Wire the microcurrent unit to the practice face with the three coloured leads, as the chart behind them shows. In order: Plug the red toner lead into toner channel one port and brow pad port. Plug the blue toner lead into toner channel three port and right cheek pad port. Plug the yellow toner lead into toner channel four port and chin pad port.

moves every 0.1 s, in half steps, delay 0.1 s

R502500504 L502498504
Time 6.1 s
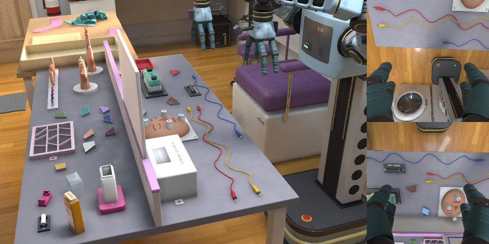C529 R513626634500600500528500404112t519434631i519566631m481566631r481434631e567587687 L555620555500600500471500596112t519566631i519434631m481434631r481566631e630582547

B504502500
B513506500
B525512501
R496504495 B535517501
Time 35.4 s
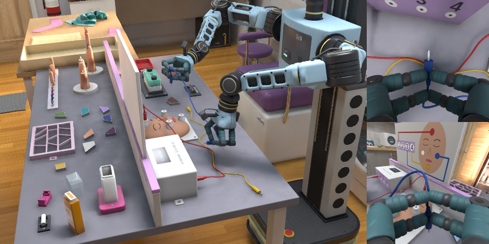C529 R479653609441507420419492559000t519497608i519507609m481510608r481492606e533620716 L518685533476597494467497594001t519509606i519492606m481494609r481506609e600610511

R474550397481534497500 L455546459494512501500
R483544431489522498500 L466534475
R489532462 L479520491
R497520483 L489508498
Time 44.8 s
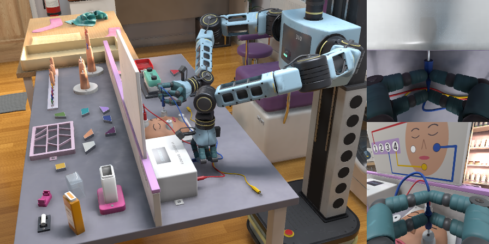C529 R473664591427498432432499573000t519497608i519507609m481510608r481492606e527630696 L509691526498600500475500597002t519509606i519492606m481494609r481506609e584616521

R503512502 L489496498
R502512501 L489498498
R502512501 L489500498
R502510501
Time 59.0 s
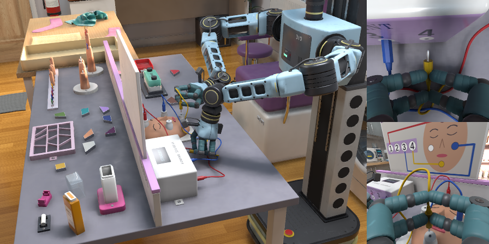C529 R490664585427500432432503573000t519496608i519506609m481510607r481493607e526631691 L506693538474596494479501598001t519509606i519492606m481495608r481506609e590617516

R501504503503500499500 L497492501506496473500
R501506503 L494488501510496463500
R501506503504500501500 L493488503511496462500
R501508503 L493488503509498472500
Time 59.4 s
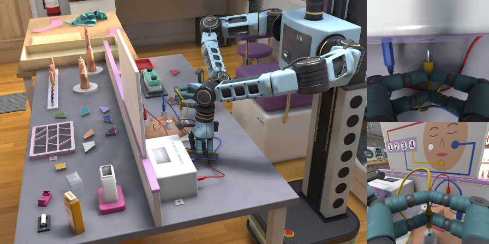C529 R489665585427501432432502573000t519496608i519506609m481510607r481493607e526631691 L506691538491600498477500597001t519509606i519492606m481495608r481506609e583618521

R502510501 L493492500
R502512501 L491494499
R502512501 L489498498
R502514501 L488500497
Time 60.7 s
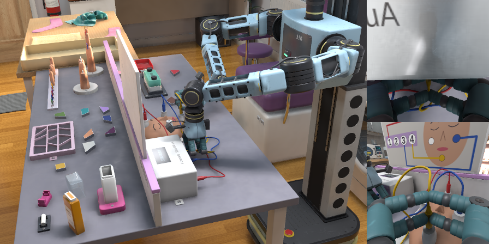C529 R489669585427502432432501573000t519496608i519506609m481510607r481493607e526633690 L502691537498600500477500597001t519509606i519492606m481495608r481506609e578620526

R499520502 L483498496
R499524502 L479498496
R499526502 L474500495
R499522502
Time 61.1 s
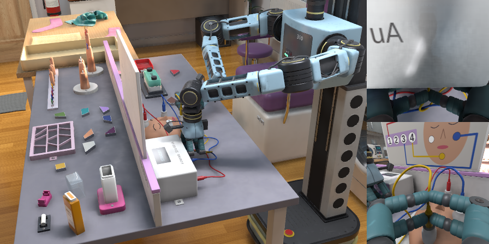C529 R490670585427501432432501573000t519496608i519506609m481510607r481493607e526634690 L501691536498600500477500597001t519509606i519492606m481495608r481506609e576621529

R499520502
R500514500 L489500498
R500508500 L496500499t500487489i500519481m500522476r500478474
hold
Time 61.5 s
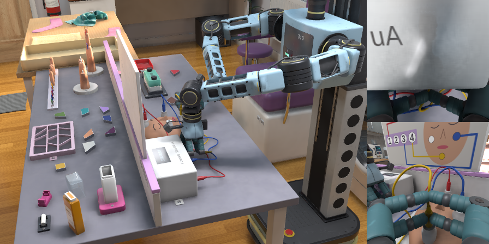C529 R490670585427501432432500573000t519496608i519506609m481510607r481493607e526634690 L501691536497600500477500597001t519509606i519492606m481495608r481506609e576621529

hold
R499508502
L496500499499500497500
hold
hold
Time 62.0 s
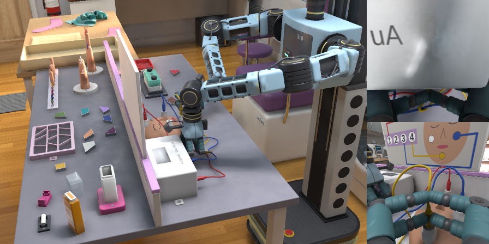C529 R490670585427502432432501573000t519496608i519506609m481510607r481493607e526634690 L501691536498600500477500597001t518509606i519492606m481495608r481506609e576621529

hold
R501504503t500513488i500480478m500482483r500517483 L497498501t500489491i500516484m500519479r500480478
R501500503t500501495i500492490m500493493r500506493 L499498502t500498497i500506494m500506491r500492490
Rt500486500i500510499m500507501r500491501 Lt500510502i500491501m500489499r500510498
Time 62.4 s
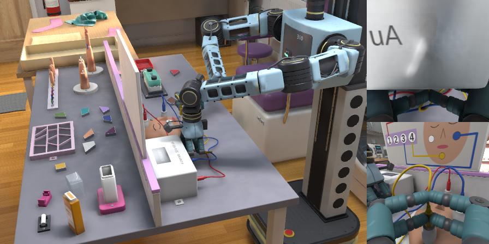C529 R490670585427502432432501573000t519496608i519506609m481510607r481492607e526634690 L501691536498600499477500597001t519509606i519492606m481495608r481506609e576620529

R502500504t500482501i500517500m500513502r500485502 L500496500t500514503i500485503m500482501r500517500
R510492511t500483503i500518503m500514503r500484503 L502482501t500514503i500484503m500481502r500519501
R523478520t500491501i500511502m500510502r500490502 L508464503t500507502i500490503m500489502r500511502
R542460537m500504501r500496501 L516436505t500502501i500497501
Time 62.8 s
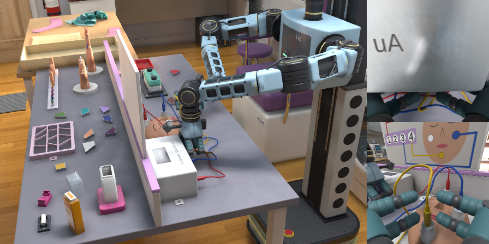C529 R490670586427502432432501574029t519477609i519522609m481523609r481477609e526633692 L500689536499600499477500597031t519524609i519477609m481477609r481523609e576619528

R559450553t500499500i500501500 L524416506t500499500
R567444563t500501500 L535404509
R570446565t500501500m500499500 L543402511
R567450563 L547412512r500499500
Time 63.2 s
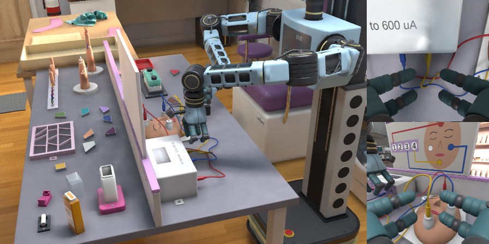C529 R500661595427502432432501573030t519477609i519523609m481524609r481477609e528629701 L505674538498600499477500597030t519523609i519477609m481477609r481524609e581612524

R559458556499500502500 L549428513e535462480
R545470541 L541448510
R532480528 L531468508
L518482505
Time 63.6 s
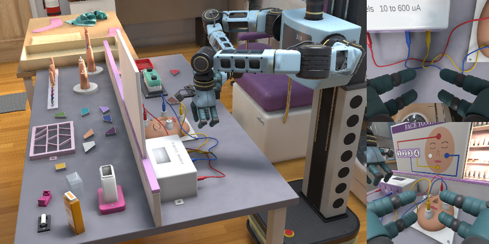C529 R509656603427502432432501573030t519477609i519523609m481523609r481477609e530627709 L512664539498600499477500597030t519523609i519477609m481477609r481523609e587607521

hold
hold
hold
hold
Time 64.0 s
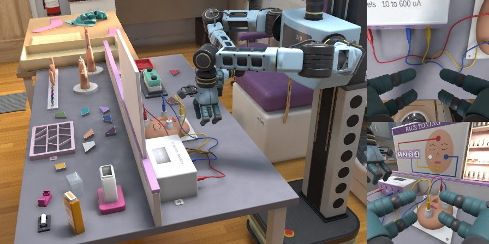C529 R509655604427501432432501573030t519477609i519523609m481523609r481477609e530626709 L513663539499600499477500597030t519523609i519477609m481477609r481523609e588606520

hold
hold
hold
hold
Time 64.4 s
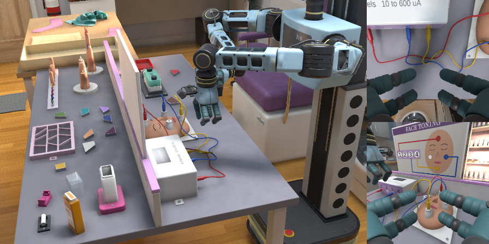C529 R509655604427501432432501573030t519477609i519523609m481523609r481477609e530626709 L513663539499600499477500597030t519523609i519477609m481477609r481523609e588606520

hold
hold
hold
hold
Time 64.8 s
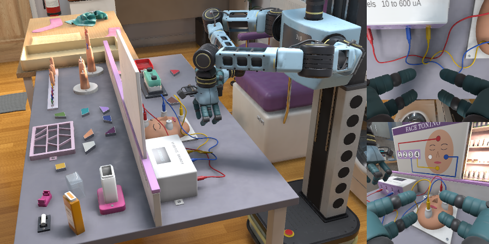C529 R509655604427501432432501573030t519477609i519523609m481523609r481477609e530626709 L513663539499600499477500597030t519523609i519477609m481477609r481523609e588606520

done
